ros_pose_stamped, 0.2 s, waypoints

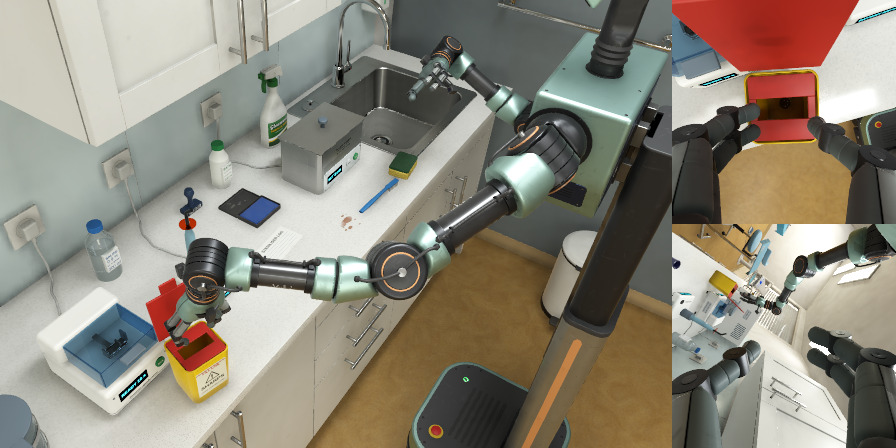R 466 -105 374, -17 98 0, -63 -11 77, 44, tips 0 -31 145, 12 31 147, -12 30 147. L 526 681 190, 28 -4 -96, -34 -94 -6, 44, tips 0 31 145, 12 -30 146, -12 -31 147. Camera -75 1165 1142, 39 -63 -67, -84 -55 4
right_pose: {position: {x: 0.4659, y: -0.1052, z: 0.3739}, orientation: {x: -0.298, y: 0.641, z: 0.684, w: 0.183}}
right_gripper: {position: 0.0445}
right_thumb: {thumb_x: 0.0000, thumb_y: -0.0311, thumb_z: 0.1449}
right_index: {index_x: 0.0115, index_y: 0.0307, index_z: 0.1467}
right_middle: {middle_x: -0.0115, middle_y: 0.0302, middle_z: 0.1466}
left_pose: {position: {x: 0.5261, y: 0.6814, z: 0.1904}, orientation: {x: -0.974, y: 0.177, z: -0.141, w: 0.006}}
left_gripper: {position: 0.0445}
left_thumb: {thumb_x: 0.0000, thumb_y: 0.0313, thumb_z: 0.1452}
left_index: {index_x: 0.0115, index_y: -0.0301, index_z: 0.1460}
left_middle: {middle_x: -0.0115, middle_y: -0.0306, middle_z: 0.1466}

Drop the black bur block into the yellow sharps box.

right_pose: {position: {x: 0.4647, y: -0.1051, z: 0.3743}, orientation: {x: -0.297, y: 0.641, z: 0.684, w: 0.183}}
right_gripper: {position: 0.0446}
right_thumb: {thumb_x: 0.0000, thumb_y: -0.0316, thumb_z: 0.1457}
right_index: {index_x: 0.0115, index_y: 0.0305, index_z: 0.1467}
right_middle: {middle_x: -0.0115, middle_y: 0.0305, middle_z: 0.1467}
left_pose: {position: {x: 0.4989, y: 0.6878, z: 0.2171}, orientation: {x: -0.974, y: 0.177, z: -0.141, w: 0.005}}
left_gripper: {position: 0.0590}
left_thumb: {thumb_x: 0.0000, thumb_y: 0.0386, thumb_z: 0.1451}
left_index: {index_x: 0.0115, index_y: -0.0377, index_z: 0.1459}
left_middle: {middle_x: -0.0115, middle_y: -0.0382, middle_z: 0.1465}
